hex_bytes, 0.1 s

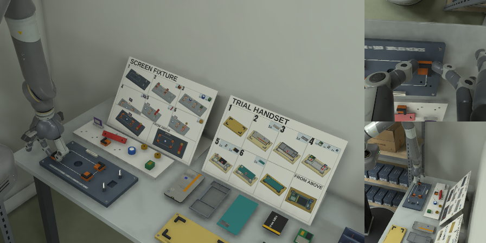R -391 916 1041, 3 100 4, -83 0 56, 23, tips 0 -25 176, 30 99 175, 0 22 178, -30 103 173. Base. Camera 964, 5 58 82, 100 -8 0

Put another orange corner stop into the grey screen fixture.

808801814800800800F19800800800800800800800800800800800800800800800
